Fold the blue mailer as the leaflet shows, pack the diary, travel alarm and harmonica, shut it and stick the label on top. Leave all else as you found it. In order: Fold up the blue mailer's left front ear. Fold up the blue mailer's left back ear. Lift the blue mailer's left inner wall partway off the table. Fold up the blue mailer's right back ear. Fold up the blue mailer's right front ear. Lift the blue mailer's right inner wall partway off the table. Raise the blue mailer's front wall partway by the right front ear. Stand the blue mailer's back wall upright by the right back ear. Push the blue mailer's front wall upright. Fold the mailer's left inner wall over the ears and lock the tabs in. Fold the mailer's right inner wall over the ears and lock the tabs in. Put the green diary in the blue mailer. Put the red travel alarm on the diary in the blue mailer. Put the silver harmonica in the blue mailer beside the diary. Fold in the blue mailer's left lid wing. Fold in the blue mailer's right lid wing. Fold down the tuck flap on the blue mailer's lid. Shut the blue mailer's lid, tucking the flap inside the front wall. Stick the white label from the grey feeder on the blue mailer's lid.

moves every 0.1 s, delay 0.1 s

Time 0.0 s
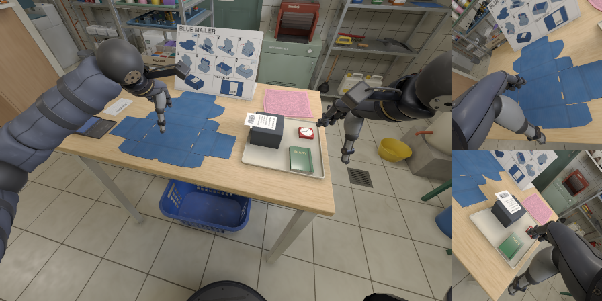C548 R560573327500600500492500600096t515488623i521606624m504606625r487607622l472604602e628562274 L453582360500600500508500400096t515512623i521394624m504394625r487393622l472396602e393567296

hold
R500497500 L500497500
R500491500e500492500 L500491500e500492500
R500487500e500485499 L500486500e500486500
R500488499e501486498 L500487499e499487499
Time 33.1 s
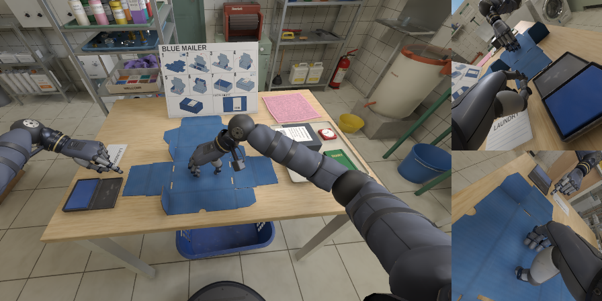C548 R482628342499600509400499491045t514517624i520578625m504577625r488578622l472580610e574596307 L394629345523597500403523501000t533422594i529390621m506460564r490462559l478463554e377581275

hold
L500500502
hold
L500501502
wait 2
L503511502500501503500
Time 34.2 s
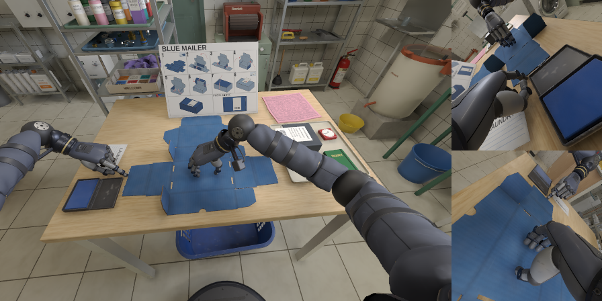C548 R482628342499600509400499491045t514517624i520578625m504577625r488578622l472580610e574596307 L396633346517598500402517502000t533422594i529390622m506460564r490462559l478463554e378582275

L503503501
L502499502499500499500
L502494502499500498500i500498499
L503491502500500497500
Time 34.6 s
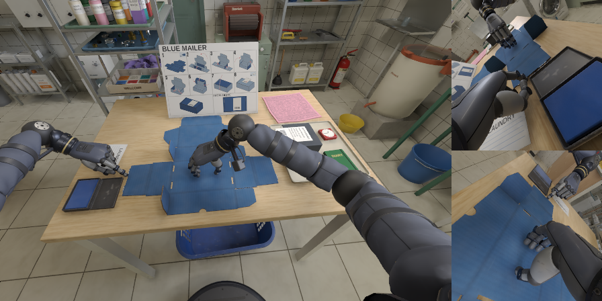C548 R482628342499600509400499491046t514517624i520578625m504577625r488578622l472580610e574596307 L396633346519598499402519502000t533422594i529393622m506460564r490462559l478463554e378582275

L504490502500500497500i500496498
L506490502500499496500i500495498
L508490503500499496500i500493497
L510490503500500495500i500491497
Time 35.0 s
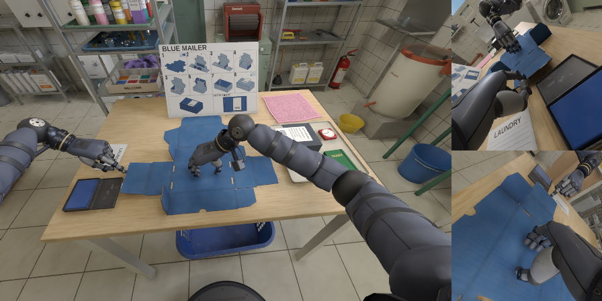C548 R482628342499600509400499491046t514517624i520578625m504577625r488578622l472580610e574596307 L398628346524597500403524502000t533422594i529396623m506460564r490462559l478463554e377582275

L512490503499500495500i500489496
L515491503499500495500i500488496
L514494503500500495500i500487495
L501502502500500500500i500487495
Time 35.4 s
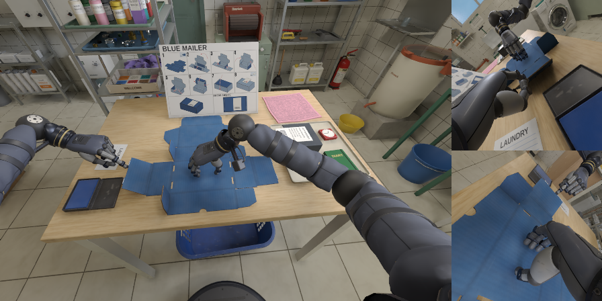C548 R482628342499600509400500491046t514516624i520578625m504577625r488578622l472580610e575596307 L402623346531595500405531502000t533422594i528394622m506460564r490462559l478463554e378582275

L486511501499500506500i500492497
L480518500500500509500i501494497
L483522500500500508500i500504502e499497499
L490524500500500506500i500507503
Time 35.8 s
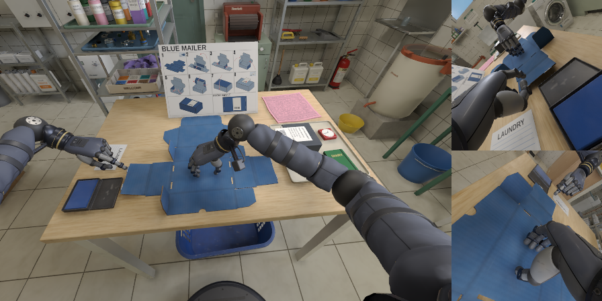C548 R482628342498600509400499491045t514517624i520578625m504577625r488578622l472580610e574596307 L397627346525597500403525502000t533422594i529382618m506460564r490462559l478463554e377582275

L496521501
L499514501500500502500i500504502
hold
hold
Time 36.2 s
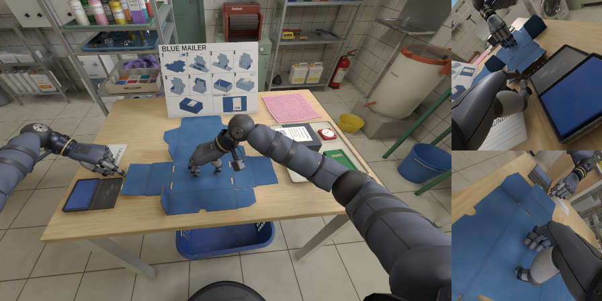C548 R482628342499600509400499491045t514517624i520578625m504577625r488578622l472580610e574596307 L395634346521598500402521502000t533422594i529388621m506460564r490462559l478463554e378583276

hold
L506503502499500498500i500503501
L511504502499500496500
L512500503500500494500
L509495503500499492500
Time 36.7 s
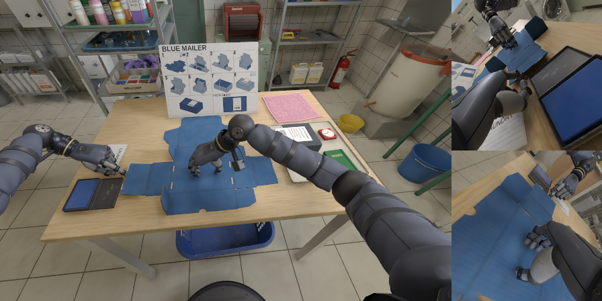C548 R482628342499600509400499491045t514517624i520578625m504577625r488578622l472580610e574596307 L397634346524597499403524502000t533422594i529390621m506460564r490462559l478463554e379584276

L510488503500500490500
L513483503500500490500
L517479504500500489500i500497499
L521477504499500489500
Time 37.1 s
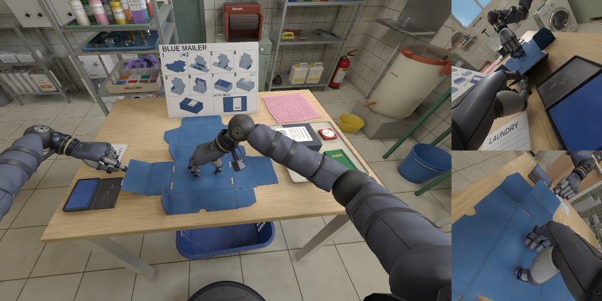C548 R482628342499600509400499491046t514517624i520578625m504577625r488578622l472580610e574596307 L402629346536593500407536502000t533422594i529393622m506460564r490462559l478463554e380585276

L526476504499500491500i499497499
L529476504499499493500i499497499
L530477504e496498496
L532479505500500499500i499497499
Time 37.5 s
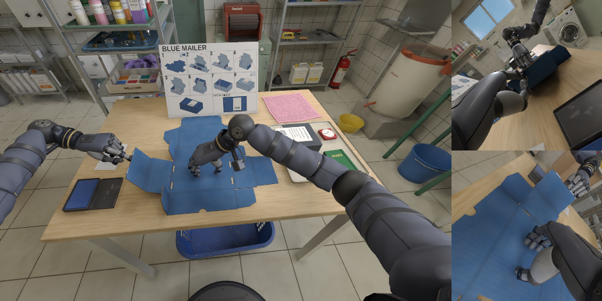C548 R482628342499600509400499491046t514517624i520578625m504577625r488578622l472580610e574596307 L413619347549587499413549501000t533422594i529392622m506460564r490462559l478463554e380586275

L534481505500500502500i500497499
L536484505500500504500
L534488505500500505500i500498499
L529491504500499506500
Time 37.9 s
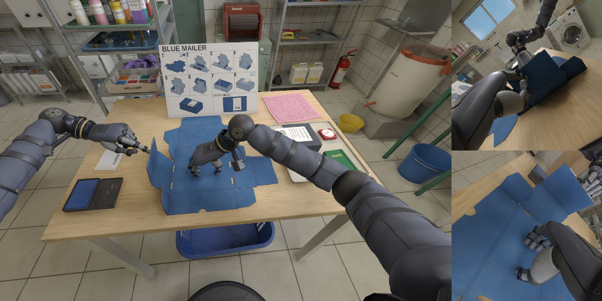C548 R482628342499600509400499491046t514517624i520578625m504577625r488578622l472580610e574596307 L427610348547588499412547501000t533422594i528389621m506460564r490462559l478463554e379585276

L513486500500497508500
L498478497500495509500i500499500
L489473495500493509500
L488474494499493508500i501500500e485480490
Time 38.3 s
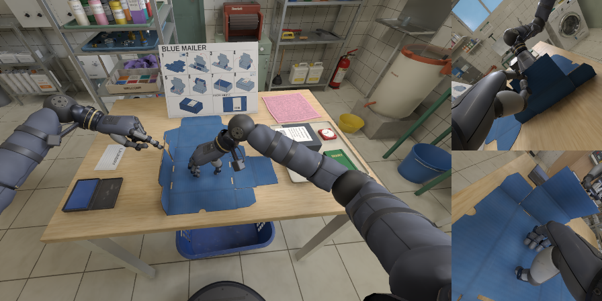C548 R482628342499600509400499491045t514517624i520578625m504577625r488578622l472580610e574596307 L433603348536593501407536498000t533422594i528389621m506460564r490462559l478463554e378582276

L492484497499495505500i500501500
L496495500
L499502502500500500500i500501500
hold
